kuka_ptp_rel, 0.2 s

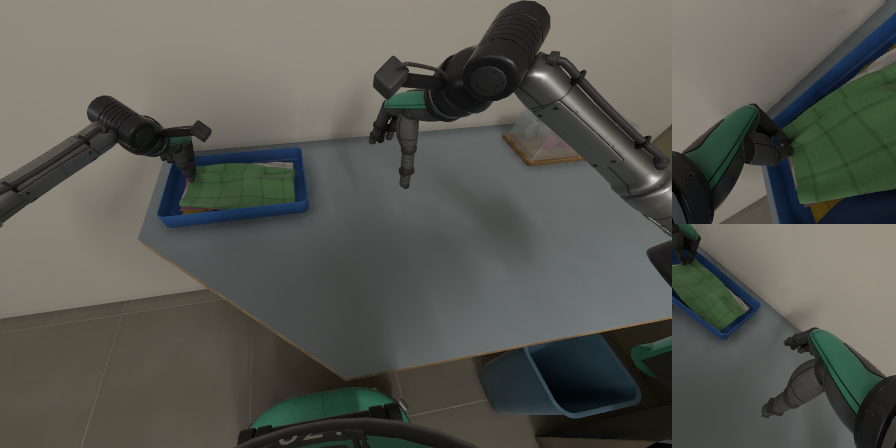R joints 53 53 -36 127 53 -88 45, 476 -160 180, -1 8 -100, 99 16 0, 96, tips 15 -12 123, 21 104 125, 4 106 125, -13 106 122, -28 104 102. L joints 65 43 -62 83 43 -63 36, 642 240 40, 0 7 -100, -100 3 0, 0, tips 15 -39 125, 16 -53 126, 6 -45 63, -10 -43 56, -22 -42 51. Torso joints 247. Base. Head -9 46. Camera 131 -12 471, 60 -10 -80, -15 -99 2

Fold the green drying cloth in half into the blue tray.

L: PTP_REL {A1 0.29, A2 -0.60, A3 0.03, A4 -1.06, A5 0.11, A6 0.17, A7 -0.51}
L: GRIP(0.4)
L: SET_thumb({thumb_x -0.2, thumb_y 3.0, thumb_z 0.6})
L: SET_index({index_x -0.1, index_y -2.5, index_z 0.4})
L: SET_middle({middle_x 0.0, middle_y 0.0, middle_z 1.1})
L: SET_ring({ring_x 0.1, ring_y 0.6, ring_z 1.1})
